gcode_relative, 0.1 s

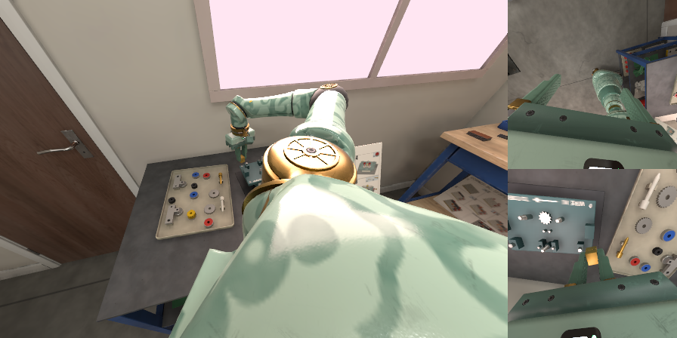R 271 -620 145, 1 0 -100, 58 82 0, 19. L 466 334 424, 1 0 -100, 0 -100 0, 110. Base. Head -74 42. Camera 67 -81 597, 20 -71 -67, -96 -27 0

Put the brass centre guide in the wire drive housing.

T1 G91 G1 X-13.1 Y-5.9 Z0.7 A-0.1 B0.2 C9.5 S0.0
